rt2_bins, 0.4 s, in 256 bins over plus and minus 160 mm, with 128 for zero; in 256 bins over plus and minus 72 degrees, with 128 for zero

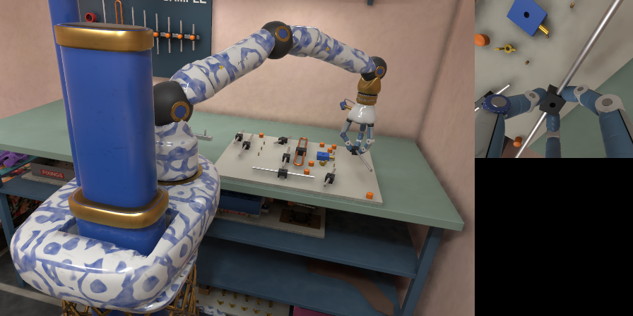R 447 -476 92, 0 1 -100, 19 -98 -1, 25, tips 0 -18 146, 18 9 147, -21 11 146. Base. Camera -656 -336 500, 89 20 -41, 25 -97 6

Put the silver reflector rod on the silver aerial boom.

0 128 217 166 128 128 163 237 128 128 128 128 128 128 128 128 128 128 128 128
